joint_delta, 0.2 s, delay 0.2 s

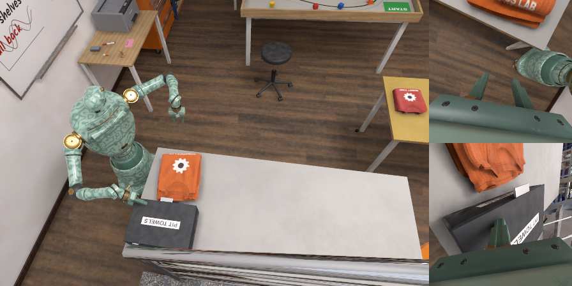R joints 67 41 -50 92 -140 72 -104, 667 -195 140, 60 38 -70, 58 39 71, 0. L joints 66 83 -44 121 135 -115 26, 402 371 176, 5 -16 -99, -76 -64 6, 51. Torso joints 261. Base. Camera 1500 -251 1766, -41 34 -85, 74 66 -9

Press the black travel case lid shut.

R498498497493501499497500 L502498500499501497502500 B500500500
